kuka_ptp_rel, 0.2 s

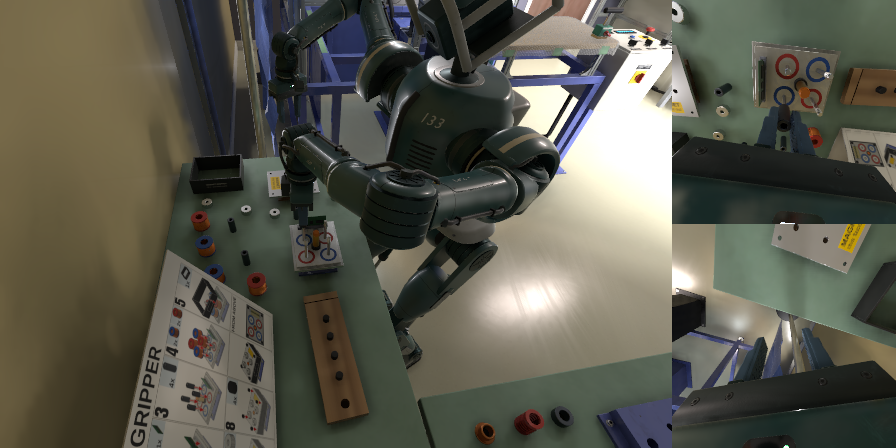R joints 37 118 -46 131 -76 72 -88, 258 -431 156, 0 0 -100, 95 30 0, 50. L joints 108 13 -106 106 104 -74 67, 369 -11 141, 0 -1 -100, 37 93 -1, 17. Torso joints 360. Base. Camera 554 527 728, -31 -61 -73, -91 41 4

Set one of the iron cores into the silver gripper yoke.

R: PTP_REL {A1 0.04, A2 0.03, A3 0.15, A4 -0.04, A5 0.14, A6 0.16, A7 -0.04}
L: PTP_REL {A1 -0.82, A2 -0.51, A3 -1.83, A4 0.06, A5 -1.25, A6 1.89, A7 0.35}
L: GRIP(0.4)
SET_torso({t1 -0.9})
